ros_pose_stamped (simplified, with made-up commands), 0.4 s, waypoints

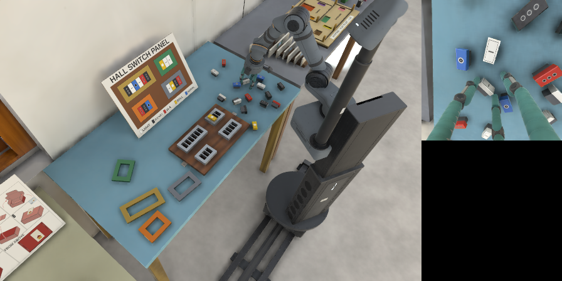R 513 230 973, 19 1 -98, -98 -5 -19, 58. Base. Camera -592 906 2219, 53 -22 -82, -36 -93 1
pose: {position: {x: 0.5127, y: 0.2297, z: 0.9728}, orientation: {x: -0.721, y: 0.686, z: -0.068, w: 0.070}}
gripper: {position: 0.0584}
base: {forward: 0.0000, left: 0.0000, turn_left: 0.000}

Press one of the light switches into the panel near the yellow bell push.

pose: {position: {x: 0.5127, y: 0.2297, z: 0.9688}, orientation: {x: -0.719, y: 0.689, z: -0.068, w: 0.069}}
gripper: {position: 0.0394}
base: {forward: -0.0001, left: 0.0000, turn_left: 0.000}
